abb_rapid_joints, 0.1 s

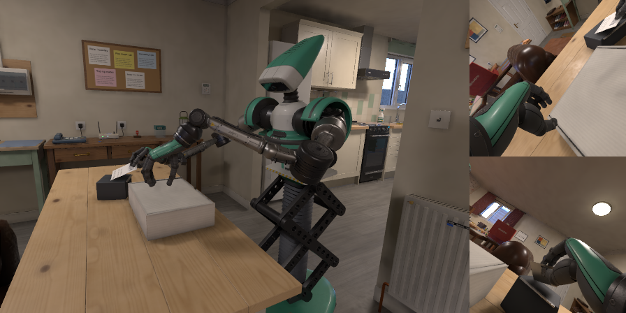R joints 40 59 -49 93 -95 -22 157, 663 -254 929, 84 28 -46, 44 14 89, 0, tips 15 41 123, 24 52 125, 6 53 124, -10 42 56, -22 42 51. L joints 75 36 -54 89 55 -72 21, 636 118 965, 6 -3 -100, -92 38 -6, 31, tips 15 -24 125, 21 -70 125, 4 -70 126, -13 -70 122, -28 -73 109. Torso joints 220. Base. Camera 807 875 1205, -47 -86 -21, -88 48 3
T_ROB_R: MoveAbsJ [40.2,58.5,-48.9,93.3,-94.7,-21.5,157.4], vmax, fine, tool0;
T_ROB_R: g_MoveTo 0.0;
T_ROB_R: Set_thumb [15.1,41.0,123.4];
T_ROB_R: Set_index [23.6,51.6,124.7];
T_ROB_R: Set_middle [5.8,52.8,123.9];
T_ROB_R: Set_ring [-10.5,42.3,55.9];
T_ROB_R: Set_little [-22.0,41.6,50.8];
T_ROB_L: MoveAbsJ [74.9,35.8,-54.0,89.4,55.0,-71.9,21.1], vmax, fine, tool0;
T_ROB_L: g_MoveTo 30.8;
T_ROB_L: Set_thumb [14.9,-23.8,124.7];
T_ROB_L: Set_index [21.4,-69.6,125.3];
T_ROB_L: Set_middle [4.0,-69.7,125.6];
T_ROB_L: Set_ring [-12.6,-70.4,121.6];
T_ROB_L: Set_little [-27.5,-72.7,109.2];
Set_torso [220.1];
Set_base [0.0,0.0,0.0];

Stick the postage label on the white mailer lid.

T_ROB_R: MoveAbsJ [40.1,60.5,-48.8,96.2,-95.8,-22.3,159.4], vmax, fine, tool0;
T_ROB_R: Set_thumb [16.1,50.5,119.3];
T_ROB_R: Set_index [22.0,45.2,122.0];
T_ROB_R: Set_middle [5.3,49.2,121.8];
T_ROB_R: Set_ring [-10.7,42.5,55.7];
T_ROB_R: Set_little [-21.2,40.8,51.5];
T_ROB_L: g_MoveTo 30.3;
T_ROB_L: Set_thumb [15.2,-24.0,124.6];
T_ROB_L: Set_index [21.3,-69.6,125.6];
T_ROB_L: Set_middle [4.0,-69.8,125.6];
T_ROB_L: Set_little [-28.0,-72.3,109.5];
